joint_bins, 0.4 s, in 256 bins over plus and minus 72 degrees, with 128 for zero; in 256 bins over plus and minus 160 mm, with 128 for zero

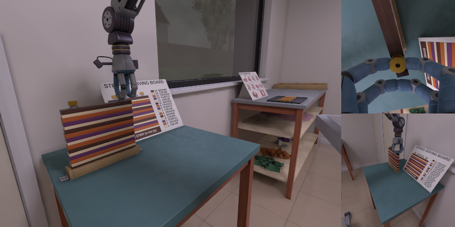R joints 10 44 85 0 51 21, 814 -106 1053, -1 0 -100, 86 -52 -1, 16, tips 19 -16 131, 18 16 131, -18 5 127, -18 -6 127. Torso joints 558. Base. Camera 385 331 1132, 48 -85 -23, -87 -49 -4

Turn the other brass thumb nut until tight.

127 126 131 128 127 189 2 128 128 128 128 128 128 128 128 128 128 128 128 128 128 128 128
